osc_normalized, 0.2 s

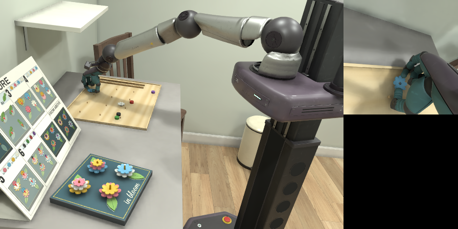R 555 -568 827, 0 0 -100, 57 -82 0, 13, tips 18 27 107, 18 65 108, 6 44 70, -10 40 62, -21 39 56. Base. Camera 660 720 1429, -33 -82 -48, -94 31 11

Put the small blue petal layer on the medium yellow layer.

[0.000, 0.000, 0.000, 0.000, 0.000, 0.000, 1.00, 0.000, 0.000, 0.000, 0.000, 0.000, 0.000, 0.000, 0.000, 0.000, 0.000, 0.003, -0.007, -0.003, 0.007, -0.008, 0.000, 0.000, 0.000]
